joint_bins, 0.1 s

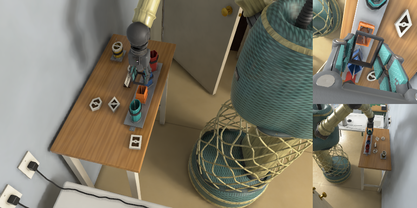R joints 139 18 40 118 -53 -49 -12, 609 -28 1005, 0 -1 -100, 98 -22 0, 49. Torso joints 629. Base. Camera 539 725 1811, 0 -60 -80, -100 -1 1

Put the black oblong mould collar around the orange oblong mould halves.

126 125 126 129 126 133 130 95 128 128 128 128
